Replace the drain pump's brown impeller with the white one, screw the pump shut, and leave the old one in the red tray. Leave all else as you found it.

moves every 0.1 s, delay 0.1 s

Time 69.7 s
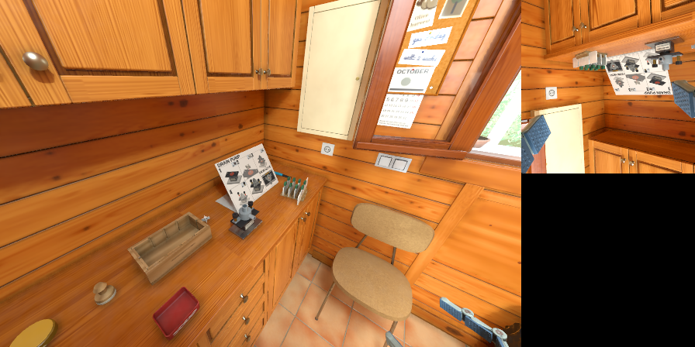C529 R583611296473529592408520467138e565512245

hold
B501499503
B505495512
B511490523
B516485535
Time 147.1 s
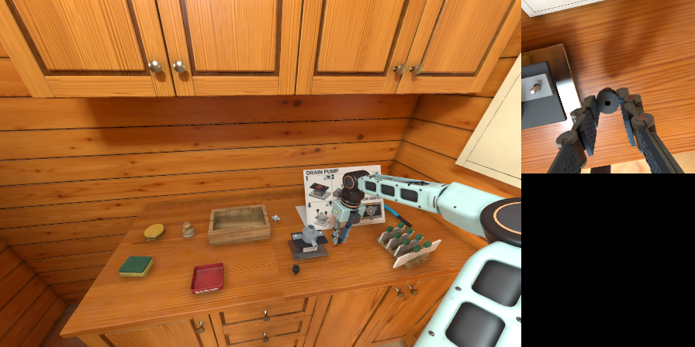C529 R583649378500600500600500497025e601551297

R501514500500520500500e498501503
R500510500
R500505499
hold
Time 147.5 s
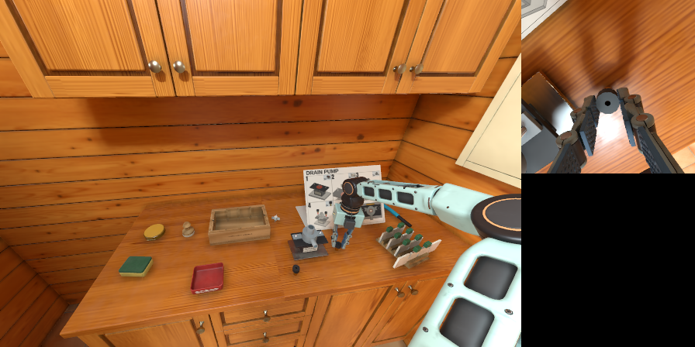C529 R583653378500600500598500479025e601551298

hold
R500501500500500500500
R500501500500500500514
R500501501500500500510
hold
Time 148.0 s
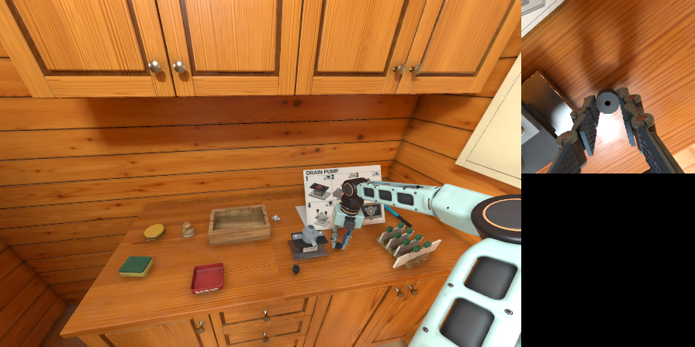C529 R583653378500600500598500479032e601551298

R500500500
R500497499
R500483500
R498468500502500500514
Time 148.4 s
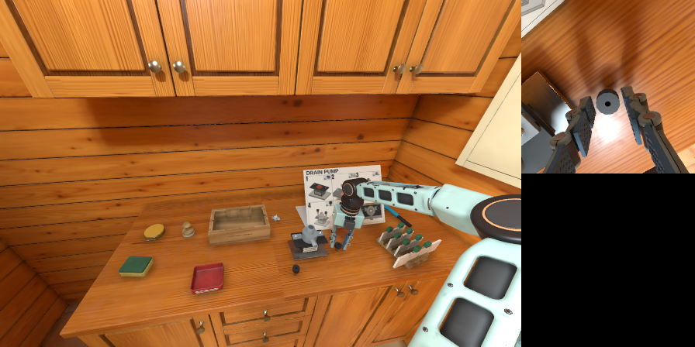C529 R583652378500600499598500479036e600550297

R491454501509499499500e493472475
R482448501516497498500e490463462
R470450501521496497500e483458457
R459457501523496496500e475458458
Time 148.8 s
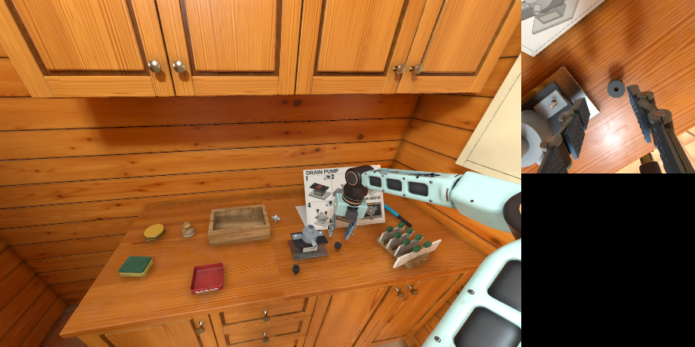C529 R578632378502599517598501482050e595534283

R452466502523497496500e466460464
R450474502521497496500e458463471
R457486501515497498500e461472483
R469498500509498499500e471483494
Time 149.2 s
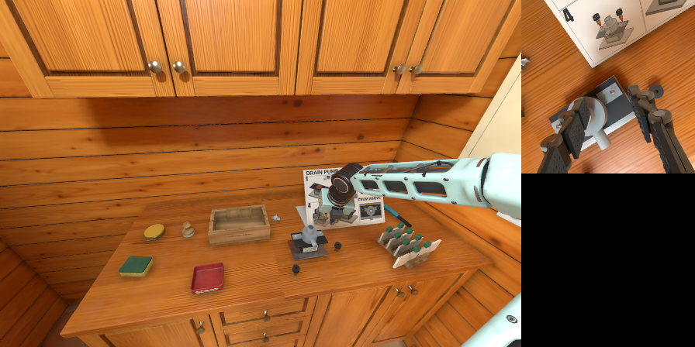C529 R556618379507587550599500487050e579518271

R486512500e485493504
R495520500501499501500e493499510
R499515500
hold
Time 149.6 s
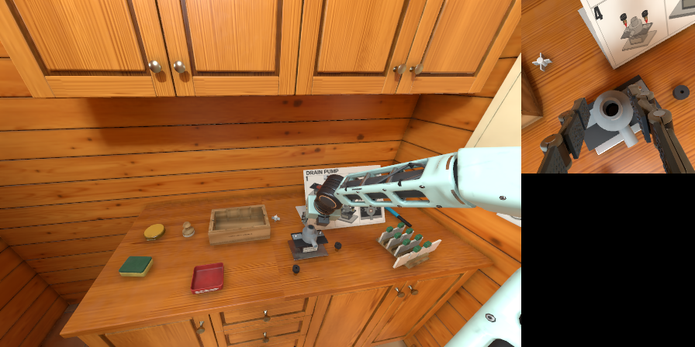C529 R551624378506585553599500489050e573517273

R501500500
hold
R500502501500500500490
R500509501499500499500
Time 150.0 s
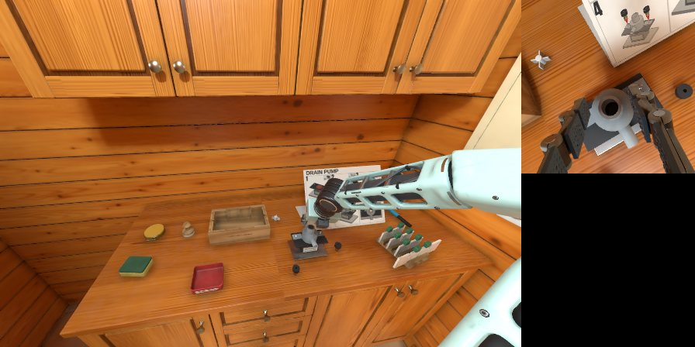C529 R551625379506585553599501488050e573517273

R500517501
R499519501
R499516500
R500509499
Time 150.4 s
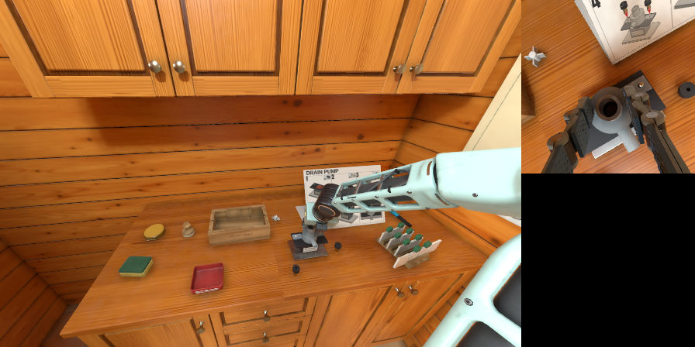C529 R551632379506585552599499489040e572518279

hold
hold
R500500500500500500460
hold
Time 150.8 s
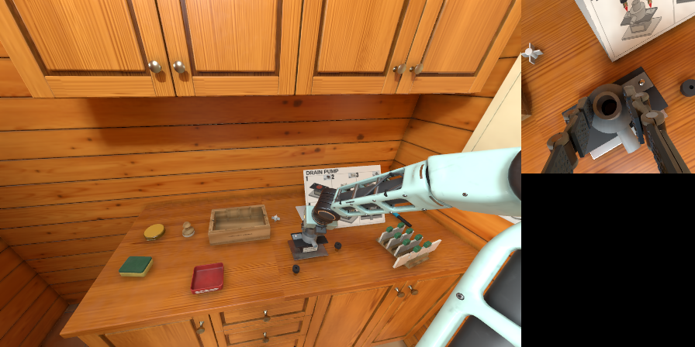C529 R551633379506585552599500489040e572518279

hold
hold
hold
hold
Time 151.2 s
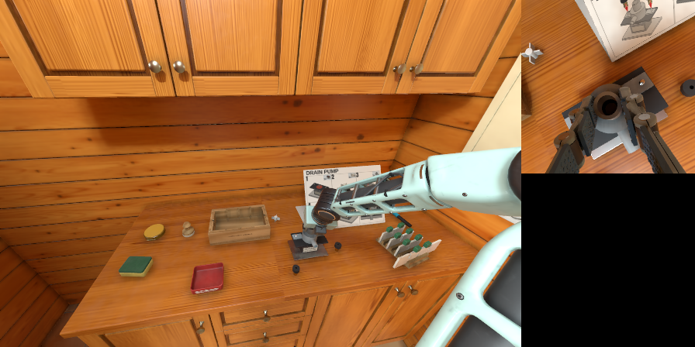C529 R551633379506585552599500489029e572518279

hold
hold
R500493500
R500486500
R500483500e502498490
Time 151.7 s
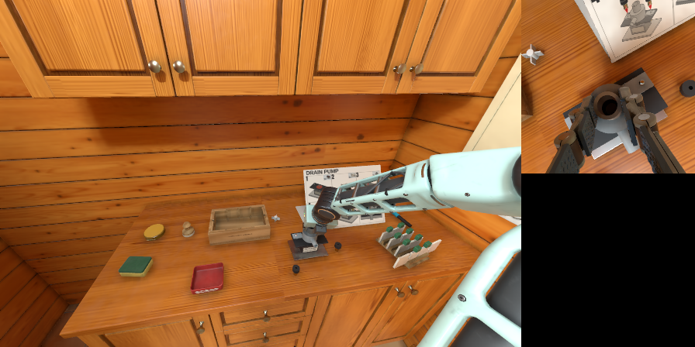C529 R551629379507585552599499488029e572517277

R498483500e501498490
R487481497e493495490
R471480495e484491492
R455485491e474489497
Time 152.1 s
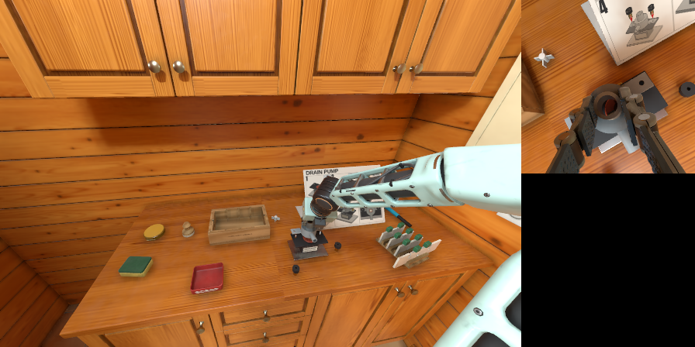C529 R545622378506585552599500488029e569515273

R443494490e468490504
R441509489e467494513
R445523489e477501525
R455537491e491510540
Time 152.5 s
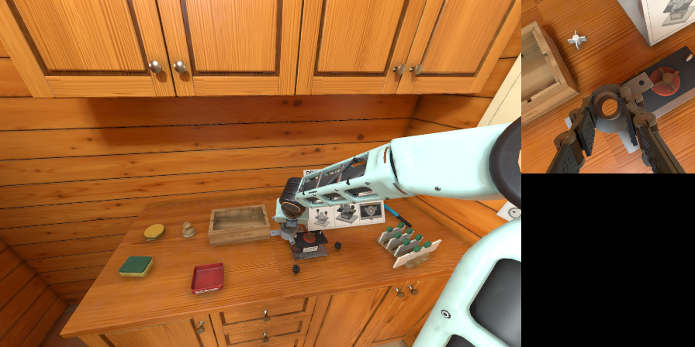C529 R519627372507585552599499488029e556512278

R465548493e499518551
R477552496e502524553
R488549497e504526547
R496534498e505520532
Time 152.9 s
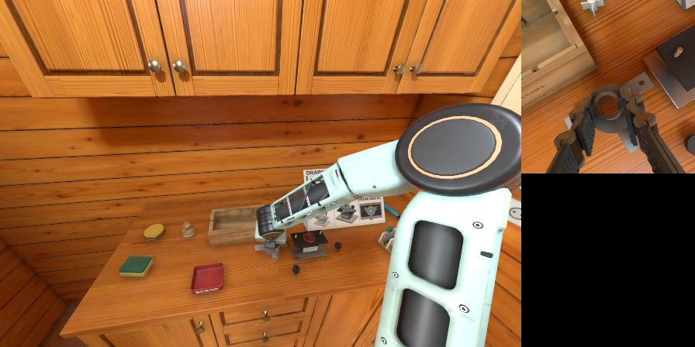C529 R510647370507585552599499489029e556522300

R499519499
hold
R501502499
hold
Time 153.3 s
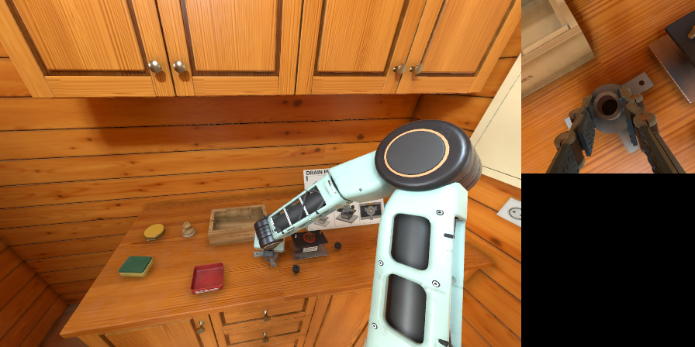C529 R510650370506585552599500489029e557525304

hold
R500500500500500500514
R500500500500500500510
hold
hold
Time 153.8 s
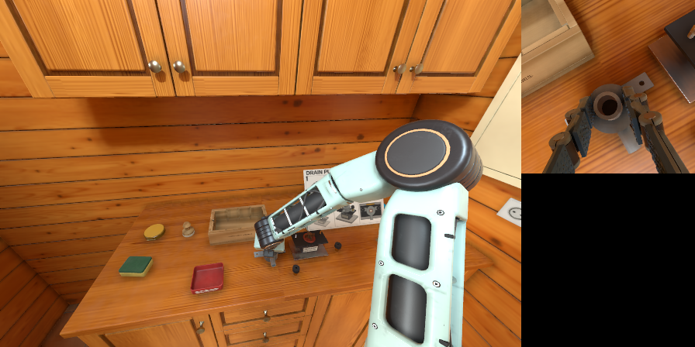C529 R510650370506585552599500489039e557525304

R500498500
R500486500
R502473501500499500519
R512464502500497500500
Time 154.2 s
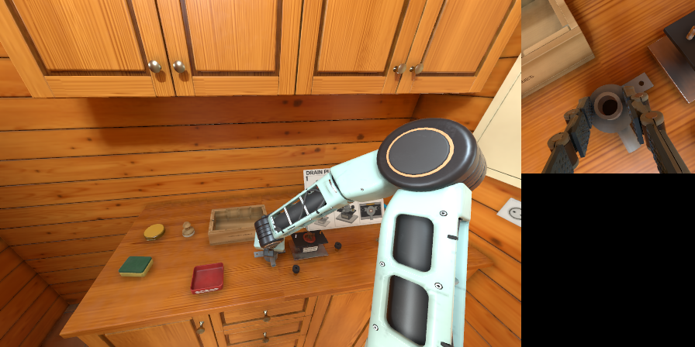C529 R511646370506585552599500489039e556521298

R524464504500494501500
R537469507501491501500e510483454
R547477509501490500500e520492463
R553486510501490500500e533502474
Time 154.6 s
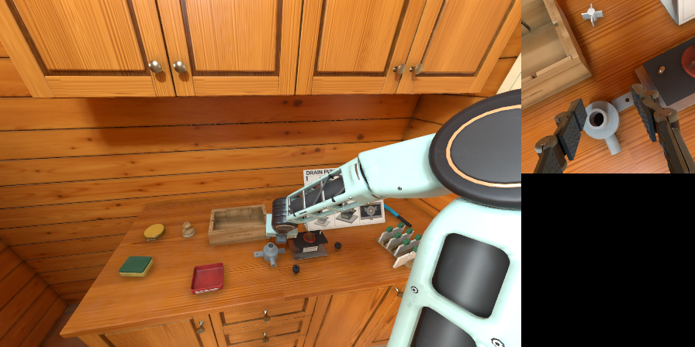C529 R525631373499585553600500501058e560514280

R553492511501490500500e547511481
R552498510501490500500e556520486
R547503508501491500500e554525489
R533508505501494500500e535519495
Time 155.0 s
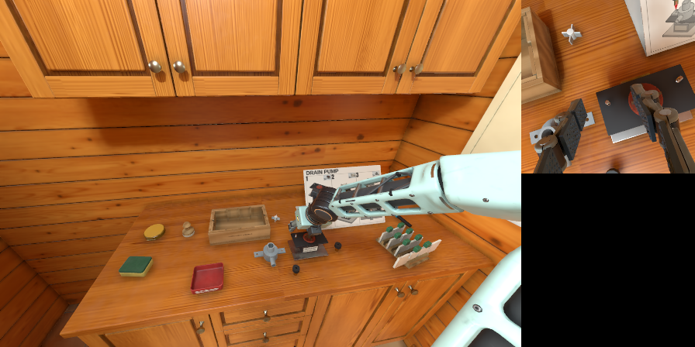C529 R547630377491584553599501515058e583522273

R516512503501498499500e512508502
R506509502e500501504
Re497498502
hold
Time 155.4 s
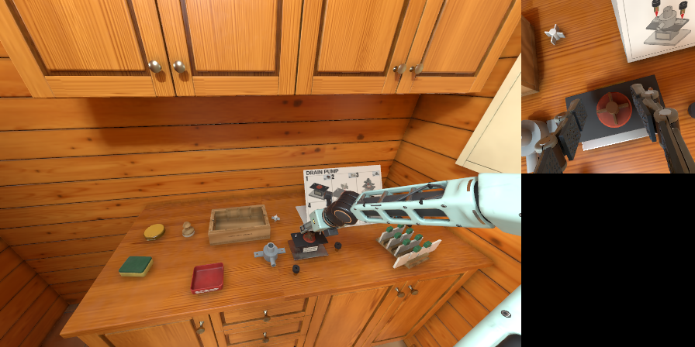C529 R552633378490584554599500517058e586524274

hold
R499507500500500500494
R499514499
R499516500
